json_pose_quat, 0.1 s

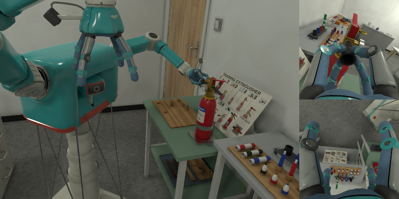R 421 -371 538, 0 0 -100, 0 100 0, 126, tips 0 -73 123, 72 0 123, 0 72 123, -72 0 123. L 531 357 299, 65 -76 -1, -28 -25 93, 22, tips 0 15 122, 17 0 122, 0 -20 124, -17 0 123. Base. Camera 682 -753 683, -34 84 -42, 92 39 4
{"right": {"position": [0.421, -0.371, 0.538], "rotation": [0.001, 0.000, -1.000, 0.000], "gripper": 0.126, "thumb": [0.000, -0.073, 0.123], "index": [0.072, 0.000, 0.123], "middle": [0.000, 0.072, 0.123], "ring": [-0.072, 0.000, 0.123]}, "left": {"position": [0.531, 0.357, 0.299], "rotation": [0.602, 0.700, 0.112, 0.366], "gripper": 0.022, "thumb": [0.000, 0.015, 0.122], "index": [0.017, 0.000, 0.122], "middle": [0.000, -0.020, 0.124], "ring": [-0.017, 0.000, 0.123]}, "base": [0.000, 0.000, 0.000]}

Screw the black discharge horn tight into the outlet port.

{"right": {"position": [0.421, -0.370, 0.538], "rotation": [0.000, 0.000, -1.000, 0.000]}, "left": {"position": [0.530, 0.358, 0.297], "rotation": [0.602, 0.701, 0.111, 0.367], "gripper": 0.007, "thumb": [0.000, 0.006, 0.117], "index": [0.003, 0.001, 0.116], "middle": [-0.001, -0.003, 0.116], "ring": [-0.003, 0.001, 0.116]}}
